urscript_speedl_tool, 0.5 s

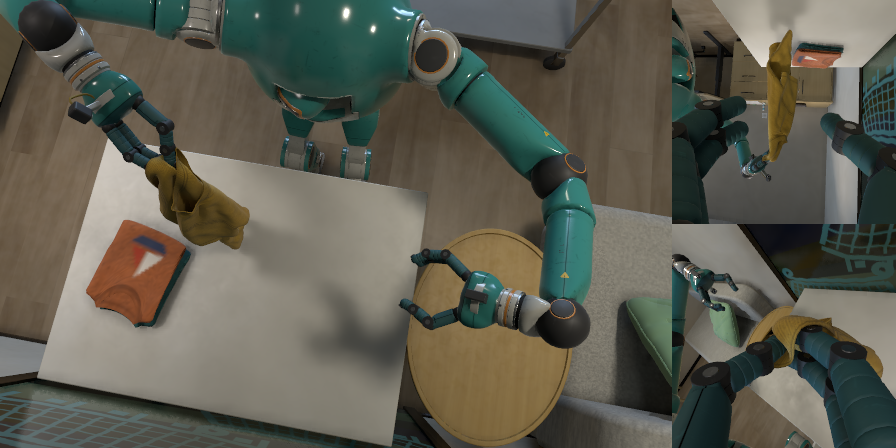R -268 702 251, 59 46 -67, -80 47 -37, 0, tips 0 -6 145, 12 4 148, -12 1 147. L 130 823 73, -81 51 29, -33 1 -94, 60, tips 0 39 145, 12 -38 146, -12 -38 146. Base. Camera 1179, -1 98 21, 100 1 0

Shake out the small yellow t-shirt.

speedl(in_tool([-0.028, 0.000, -0.032, 0.17, -0.04, -0.69]), a=5) # right
rq_move(254) # right
set_thumb([0.000, 0.000, 0.000]) # right
set_index([0.000, 0.000, 0.000]) # right
set_middle([0.000, 0.000, 0.000]) # right
speedl(in_tool([0.000, 0.000, 0.000, 0.00, 0.00, 0.00]), a=5) # left
rq_move(132) # left
set_thumb([0.000, 0.000, 0.000]) # left
set_index([0.000, 0.000, 0.000]) # left
set_middle([0.000, 0.000, 0.000]) # left
set_base([0.000, 0.000, 0.000])
